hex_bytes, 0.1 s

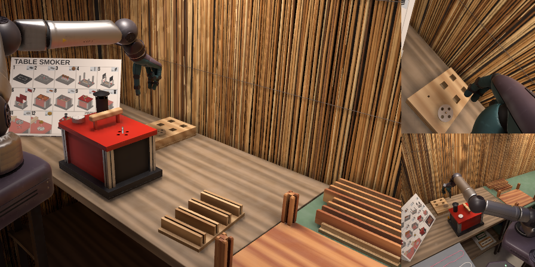R -179 433 1419, 0 100 -1, 48 1 88, 66, tips 15 6 125, 24 87 126, 6 87 125, -10 40 66, -22 39 59. Base. Camera 654, 1 39 92, 100 -2 0

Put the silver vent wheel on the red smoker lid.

7D188091680080080050F800800800800800800800800800800800800800800800800800800
